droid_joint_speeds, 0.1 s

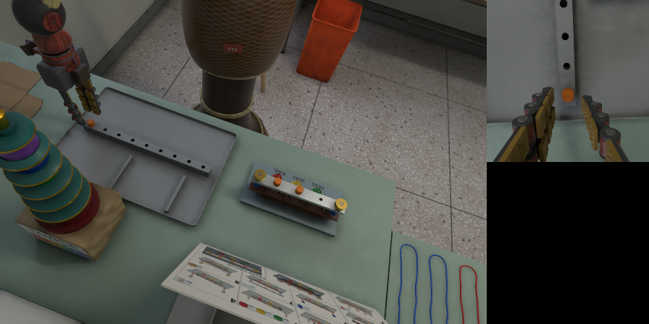R joints 36 33 38 80 0 30 -110, 506 -350 78, 0 0 -100, 96 -28 0, 34. Torso joints 340. Base. Camera 1016 -1 743, -53 8 -84, -6 99 13

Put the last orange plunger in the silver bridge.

[-0.02, -0.02, 0.01, 0.03, 0.00, -0.02, 0.02, 0.74, 0.000, 0.000, 0.000, 0.00]
